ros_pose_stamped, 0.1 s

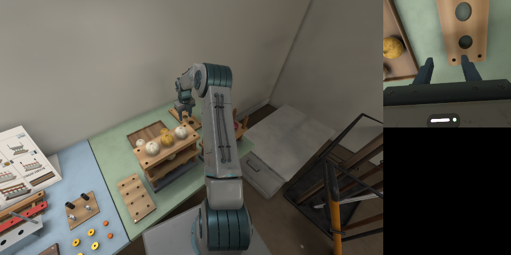R 661 -143 102, -1 0 -100, 13 -99 0, 52. Base. Camera -4 117 771, 62 -28 -73, -41 -91 0
pose: {position: {x: 0.6613, y: -0.1426, z: 0.1019}, orientation: {x: 0.998, y: 0.067, z: -0.004, w: 0.001}}
gripper: {position: 0.0519}
base: {forward: 0.0000, left: 0.0000, turn_left: 0.000}

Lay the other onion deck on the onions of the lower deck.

pose: {position: {x: 0.7091, y: -0.1393, z: 0.0740}, orientation: {x: 0.995, y: 0.097, z: -0.002, w: 0.001}}
base: {forward: 0.0000, left: -0.0001, turn_left: 0.000}
